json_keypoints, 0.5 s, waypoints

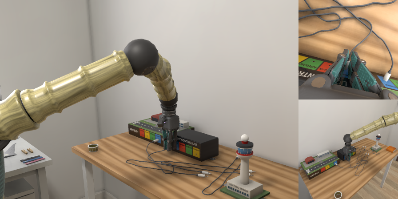R 844 -318 40, -1 1 -100, 21 98 1, 10. Camera -357 -1248 594, 74 64 -21, 65 -76 -5
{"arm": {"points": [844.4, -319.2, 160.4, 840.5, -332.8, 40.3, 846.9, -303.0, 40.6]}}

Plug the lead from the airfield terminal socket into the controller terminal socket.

{"arm": {"points": [858.0, -321.7, 161.2, 856.8, -331.7, 41.2, 860.9, -312.1, 41.2]}}
